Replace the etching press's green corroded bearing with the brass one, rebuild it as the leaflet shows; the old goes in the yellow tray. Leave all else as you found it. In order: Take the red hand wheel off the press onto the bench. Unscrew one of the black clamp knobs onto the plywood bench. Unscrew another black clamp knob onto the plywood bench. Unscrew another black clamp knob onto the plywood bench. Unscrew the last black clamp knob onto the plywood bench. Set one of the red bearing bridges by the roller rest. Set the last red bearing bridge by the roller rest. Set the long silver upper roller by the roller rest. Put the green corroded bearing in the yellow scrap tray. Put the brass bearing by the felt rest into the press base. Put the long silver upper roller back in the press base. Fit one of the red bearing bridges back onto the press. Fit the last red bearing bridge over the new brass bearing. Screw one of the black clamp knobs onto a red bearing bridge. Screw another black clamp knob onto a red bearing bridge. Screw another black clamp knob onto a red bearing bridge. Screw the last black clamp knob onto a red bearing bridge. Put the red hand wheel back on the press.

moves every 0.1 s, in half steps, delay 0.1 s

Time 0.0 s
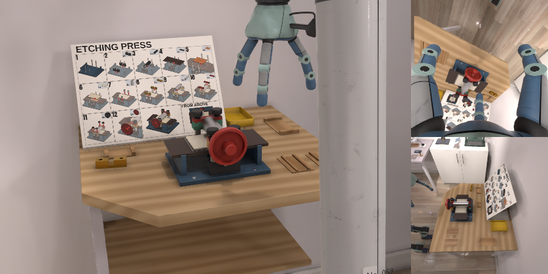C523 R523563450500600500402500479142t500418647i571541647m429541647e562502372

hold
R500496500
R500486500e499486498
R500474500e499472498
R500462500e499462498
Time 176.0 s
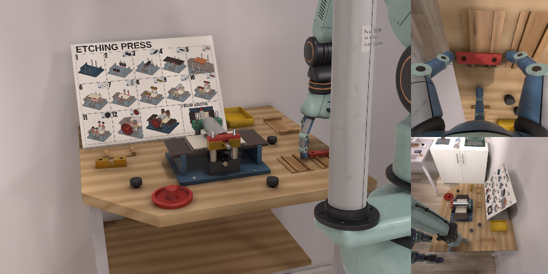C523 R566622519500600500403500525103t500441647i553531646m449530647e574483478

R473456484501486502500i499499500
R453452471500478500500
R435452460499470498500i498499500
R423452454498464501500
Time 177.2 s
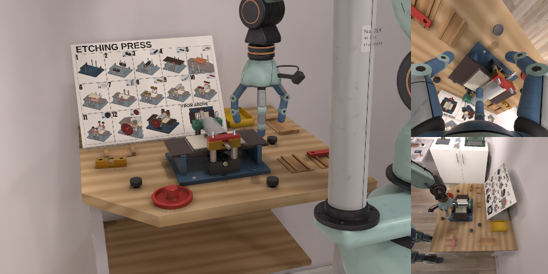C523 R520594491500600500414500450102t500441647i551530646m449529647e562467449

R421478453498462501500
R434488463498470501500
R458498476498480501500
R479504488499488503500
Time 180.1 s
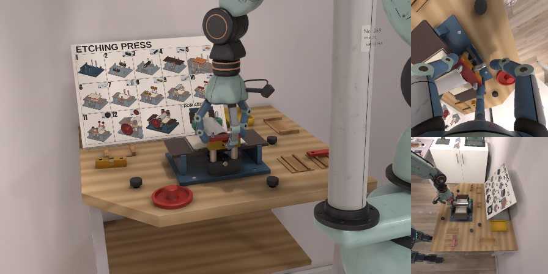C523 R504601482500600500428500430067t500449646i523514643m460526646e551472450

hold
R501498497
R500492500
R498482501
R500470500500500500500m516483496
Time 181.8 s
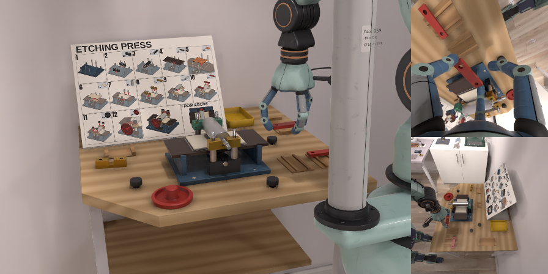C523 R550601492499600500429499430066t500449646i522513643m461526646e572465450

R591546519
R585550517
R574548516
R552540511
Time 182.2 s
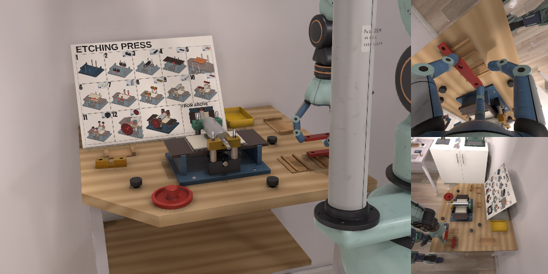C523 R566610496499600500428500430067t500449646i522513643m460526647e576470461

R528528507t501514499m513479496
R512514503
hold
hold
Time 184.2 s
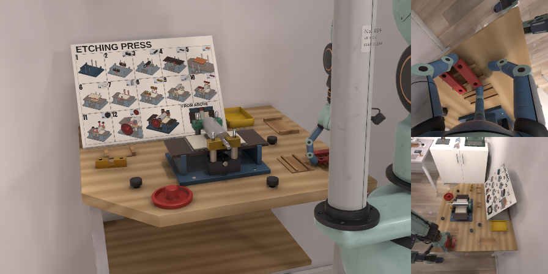C523 R572623497500600500428500431067t500448646i522513643m460525647e576477472

Rt500497500i503502500m497501500
Rt500495500i505503500m495502500
Rt500487500i524513503m488505500
Rt500490500i524514504m490504500
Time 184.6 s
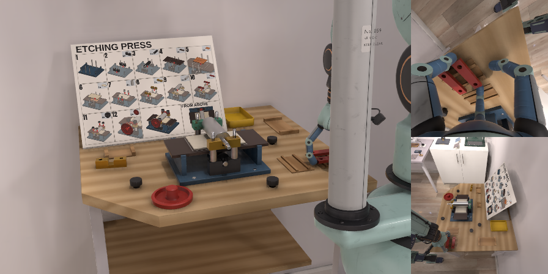C523 R572624497500600500428500431082t500441646i529517644m454528647e576478472

Rt500497500i521511503m495502500
Rt500505500i510506500
Rm497502499
Ri502501500
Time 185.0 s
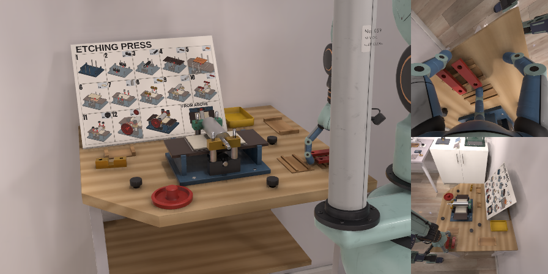C523 R572624497500600500428500431100t500439646i549528647m451528647e576478472

hold
Rm497503500
Rm497503500
hold
R499498498
R499488498m496503500
R496476500t500506500i495497500m505497500
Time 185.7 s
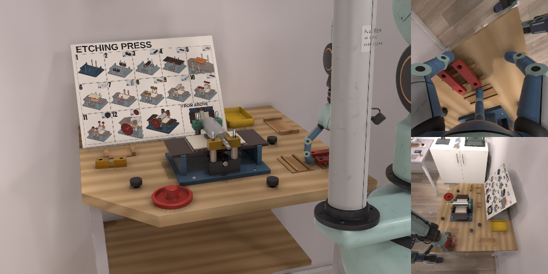C523 R572622497500600500428500431103t500441646i551529647m447531646e576477471

R481462502500504500500t500512500i490494500m510494500
R462454504500508500500t500511500i490494500m511494500
R439448506500512500500t500507500i490494500m511494500
R419448507500516500500t500503500i496498500m504497500
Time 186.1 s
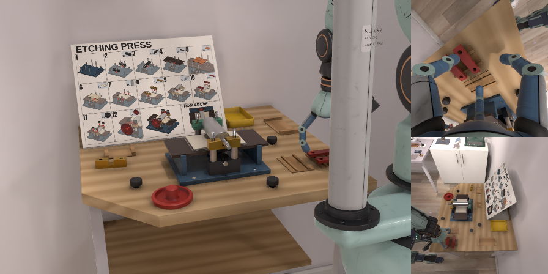C523 R563613497500600500424500435079t500453646i541523647m458525646e574471462

R411450508500516500500t500503500i496498500m504497500
R411452508498516501500t500504500m503498500
R409454509498518501500t500504499i494496499m506496499
R408458510498518501500t500517496i478487493m522487494
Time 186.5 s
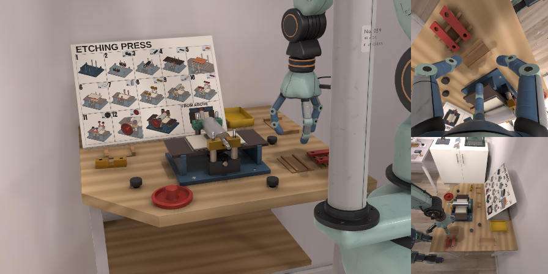C523 R541600500501600500415501447066t500458646i535520646m464520646e568468455

R406460511499518503500t500508499i490494498m509495498
R405462509501518502500t500497501i505503501m496503501
R404466507501518502500
R405470509499518503500i510506502
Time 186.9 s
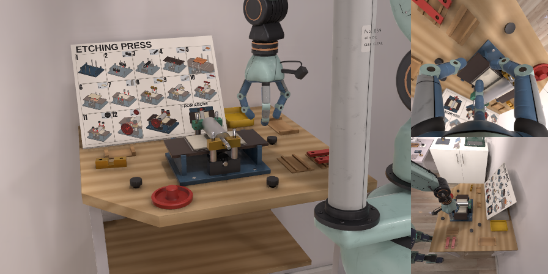C523 R520592501500600500409500459063t500459646i534519646m466520646e562469453

R403474510498518501500
R403482510500518500500
R416498509501516502500
R433512507499514503500
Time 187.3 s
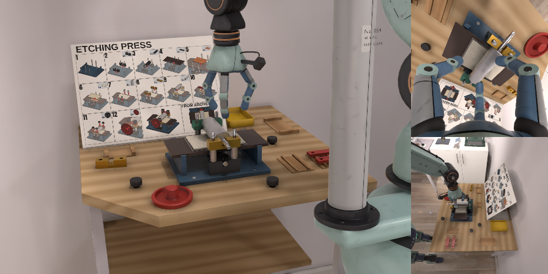C523 R502590503501600500404501470067t500458646i536521646m464521646e552474456

R458520504
R479522503501504502500
R494514501
R499504498
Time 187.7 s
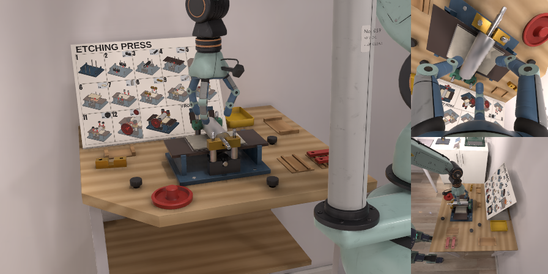C523 R496593504500600500403500475067t500458646i536521646m464521646e548478458

hold
R500500500
R500502500
R500514500
R503528501
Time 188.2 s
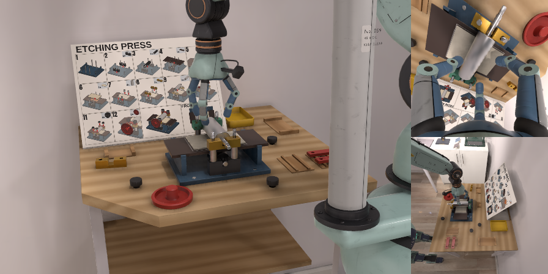C523 R496595504500600500403500475067t500458646i536521646m464521646e547478458

R503542501
R501548502
R501540502
R502526499
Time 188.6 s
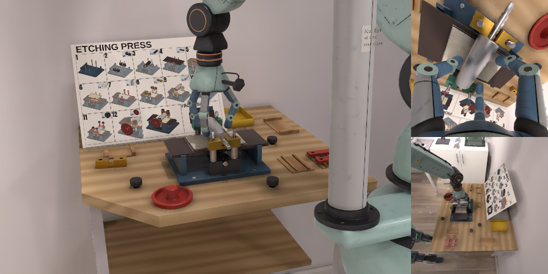C523 R496603504500600500403500475067t500458646i536521646m464521646e544482462

R502512499
R500504500
hold
Rt500511500i490494500m510494500
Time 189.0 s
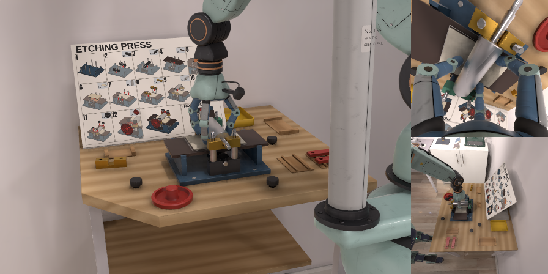C523 R496606504500600500403500475067t500458646i536521646m464521646e544483462

hold
Rt500512500i490494500m510494500
Rt500498500i490494500m510494500
Ri490494500m510494500
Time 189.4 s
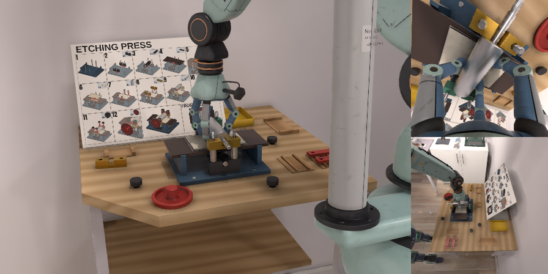C523 R496606504500600500403500475046t500463647i524515647m476515647e544483462

Ri489493500m510493500
Rt500507498i495496497m505496497
Rt500519495i484490491m515490491
Rt500528490i475484481m525484482
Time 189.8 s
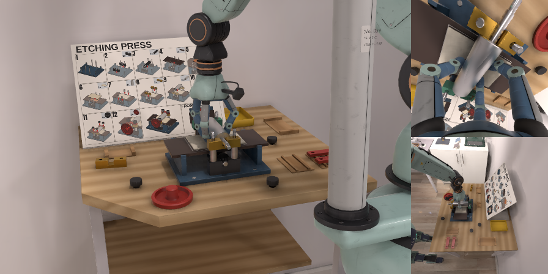C523 R496606504500600500403500475035t500464647i515513645m484513645e543483462

Rt500530488i473482480m527482480
Rt500531487i477481482m523482482
Ri484483486m516483486
Ri485483487
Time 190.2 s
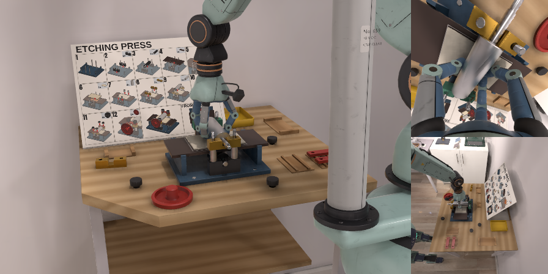C523 R496607504499600500403499475025t500465647i506512641m494512641e543483463

hold
hold
R502480499
R502466499
R504448500
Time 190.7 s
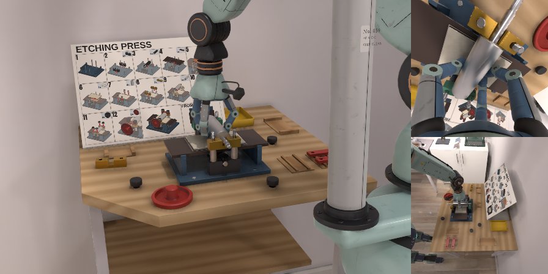C523 R496603504499600500403499475025t500465647i506512641m494512641e545482462

R511438499
R528426498
R549432497
R575464496
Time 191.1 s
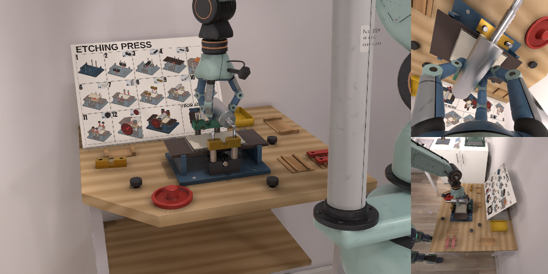C523 R504590504499600500403499475025t500465647i506512641m494512641e553474456

R593504496
R598530496
R593544496
R589554496
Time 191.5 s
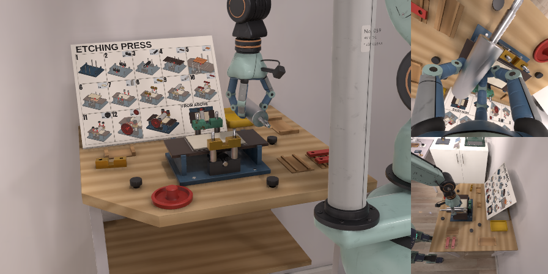C523 R525599503499600500403499475025t500465647i506512641m494512641e561471456

R586558495
R580558496
R569552496
R549536497
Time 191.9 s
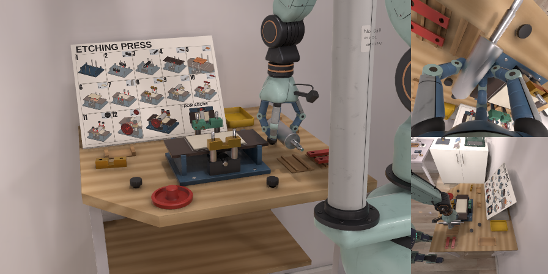C523 R542612502499600500403499475025t500465647i506512641m494512641e564474463

R530520497
R514506498
hold
hold
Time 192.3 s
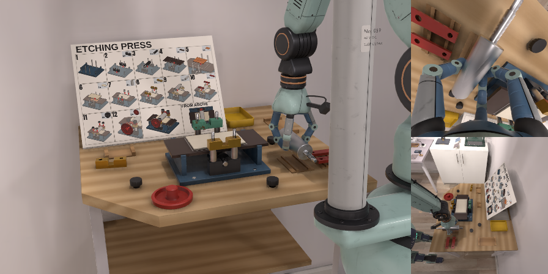C523 R544615502499600500403499475025t500465647i506512641m494512641e564475466

R500492500
R500494500
R502502499499500498500
R502512499496500497500
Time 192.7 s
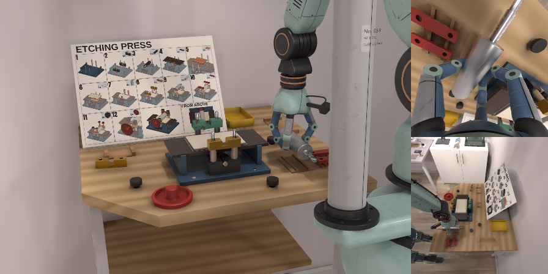C523 R545616502500600499403500475025t500465647i506512641m494512641e564476466

R504524500496500495500
R504530500496500495500
R502524499
R502512499
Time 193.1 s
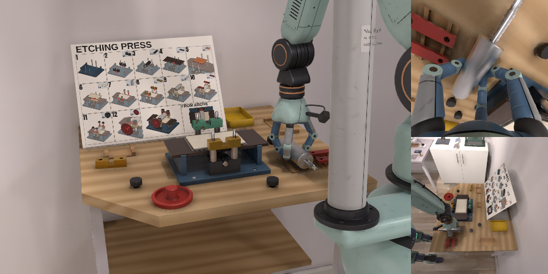C523 R545623502502600496403501475025t500465647i506512641m494512641e561481472

hold
hold
hold
R500502500t500523492i487488491m513489491
Rt500508498i496495497m504495497
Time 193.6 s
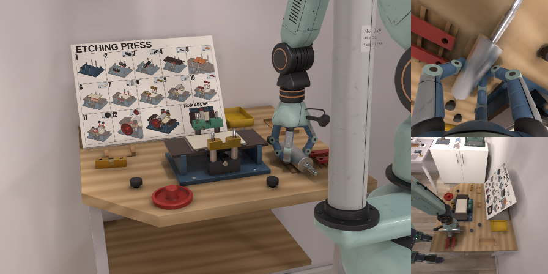C523 R545624502502600497403501475025t500465647i506512641m494512641e561482472

Rt500499500i501500500m499500500
Rt500496500i503501500m497501500
Rt500495500i504502500m496502500
Rt500487500i525510504m476510504
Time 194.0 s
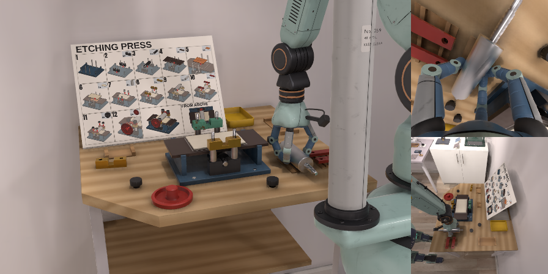C523 R545624502502600497403501475030t500462647i507514641m492513641e561482472

Rt500489500i530510505m472509505
Rt500497500i523506504m478506504
Rt500505500
Rt500506500m491501502
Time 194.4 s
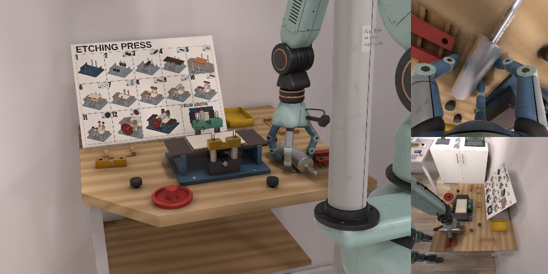C523 R545623502502600497403501475067t500453647i534522646m469520645e561482472

Rm491501502
Ri501499500m491502502
Rm491502502
hold
Rm491503502
R500500500m491503501
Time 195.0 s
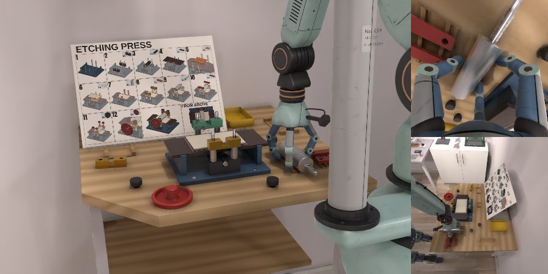C523 R545623502502600497403501475067t500458647i536521646m465520646e561481472

R500490500
R498474501497504499500t500495500i505503500m489506500
R495448503499518498500t500483500i515509500m488509499
R487426506502536499500t500484500m492507499
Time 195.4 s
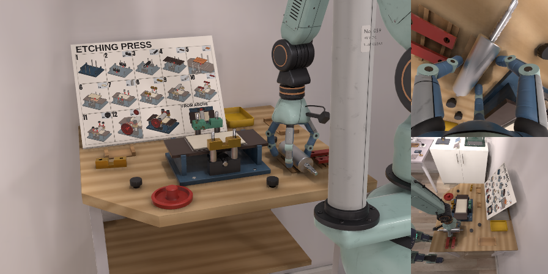C523 R545617502502600496402501480084t500452647i541523647m453526647e563478468

R469418514502564499500i510506500
R448420526501590497500
R428434536503600496500
R418450541503602496500
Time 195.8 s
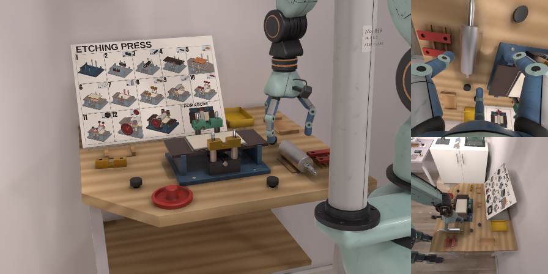C523 R537601506502600497405502531102t500441647i551529647m448530646e564472460

R413462545502604499500
R411470546504604498500
R409478547504606498500
R407486546504606500500
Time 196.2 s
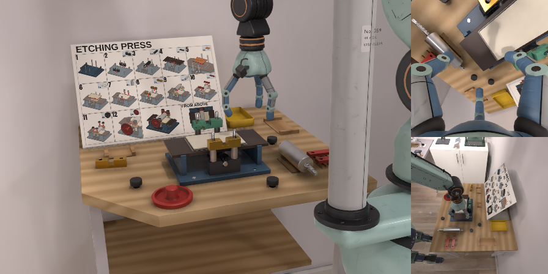C523 R517593516502600498456502590102t500441647i551529647m448530646e555477463

R410494544504606500500
R418498541503606501500
R434506533503598501500
R450514526504588500500
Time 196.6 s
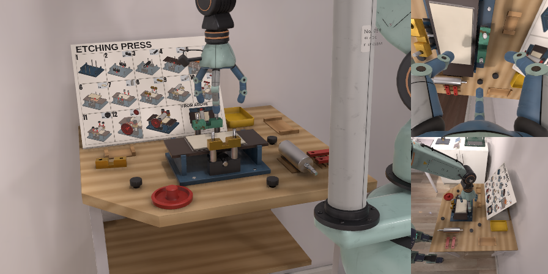C523 R498592525501600499535501594102t500441647i551529647m448530646e546487470

R470514516503564501500
R488510508503540501500
R496504502503520501500
hold
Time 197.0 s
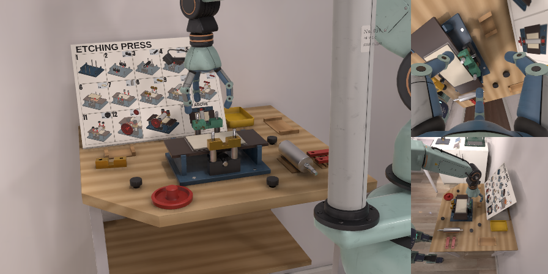C523 R493594529501600500571499570102t500441647i551529647m448530646e543490471

R500500500
hold
R502502499
R502510499
R503522501
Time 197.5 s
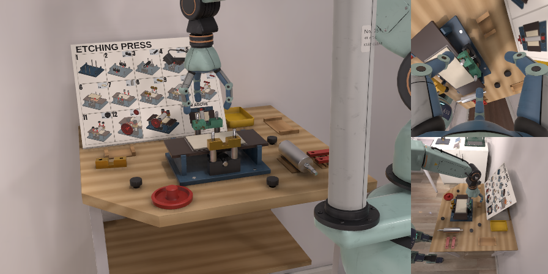C523 R493595528501600500571499570102t500441647i551529647m448530646e543491471

R503534501499500503500
R501540502
R501534502
R500522500
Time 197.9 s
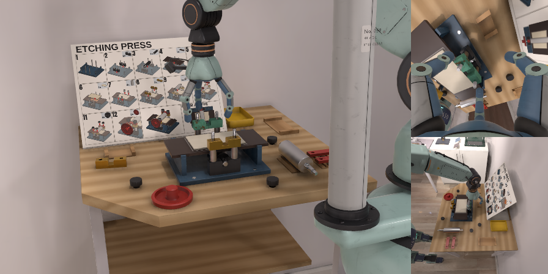C523 R493602529500600500571500570102t500441647i551529647m448530646e542494474

hold
R500502500
Rt500508500i495497500m506497500
Rt500514500i489494500m511494500
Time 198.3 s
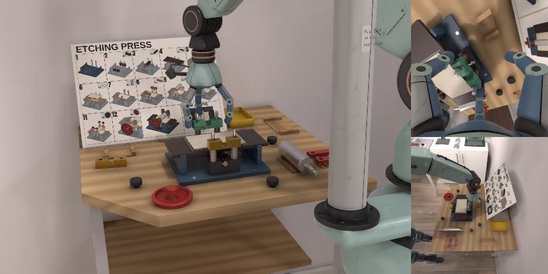C523 R493604529500600500571500570096t500445647i549528647m451529646e541494474

Rm511493500
Rt500497500i490494500m510493500
Ri498499500m502498500
Rt500502499i494497499m508494499
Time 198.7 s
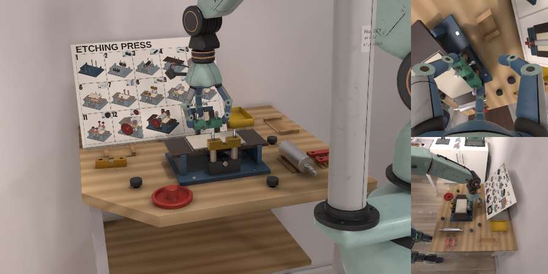C523 R493604529500600500571500570083t500446647i539522647m458525647e541494474

Rt500512499i490494498m512493498
Rt500513499i488493498m513492498
Rt500517498i487492497m517489497
Rt500517498i490494498m517486497
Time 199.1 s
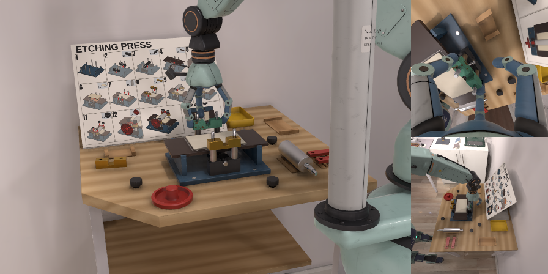C523 R493604528500600500571500570070t500449647i526515644m460526646e541494474

hold
Rt500515498
hold
R501498502m516484496
R502492499
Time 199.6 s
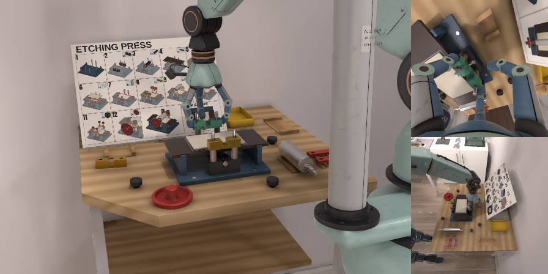C523 R493604528500600500571500570066t500449646i521512643m460526646e541494474

R502484499
R501472497
R501464497
R502458499i501500500m515482496
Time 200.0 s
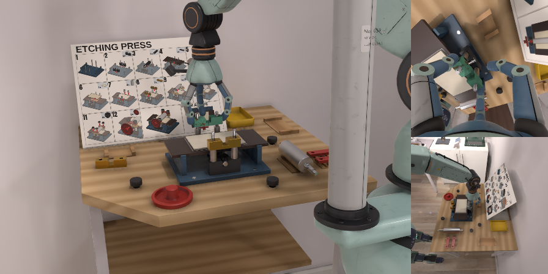C523 R493600528500600500571500570066t500450646i521512643m460526646e543491472

R503458501
R506462504501510502500
R517468512504524503500
R540482530504540503500m514481496
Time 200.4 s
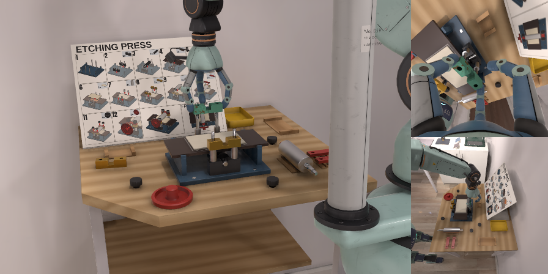C523 R495591529498600502577500563066t500450646i522512643m460526646e546487470

R560498547504552505500
R570512560505554506500
R573522567505550506500m513480496
R571528571505548506500
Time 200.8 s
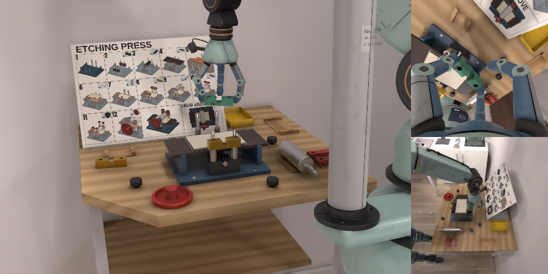C523 R507592540496600506594502533066t500450646i522512643m460526646e553487475

R565528573505546506500
R560528576503544507500
R553530581503542507500
R547532586503542507500
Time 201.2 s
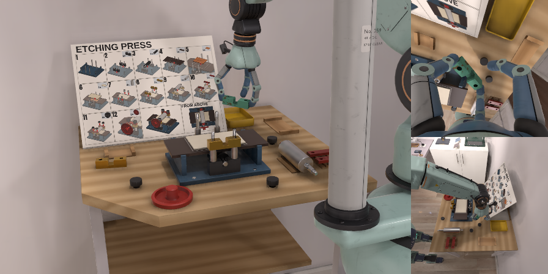C523 R523600559493599511600508495066t500450646i522512643m460526647e558494484

R538530590503540507500
R525526596504538509500
R513522598504536509500
R497516592503532507500
